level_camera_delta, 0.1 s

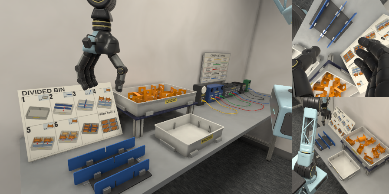R -150 125 567, -2 100 1, -96 -3 26, 90, tips 0 -62 176, 30 51 178, 0 51 178, -30 51 178. Camera 454, 1 28 96, 100 -4 0

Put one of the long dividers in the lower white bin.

R482538501501534502488t500511500i500497500m500497500r500497500
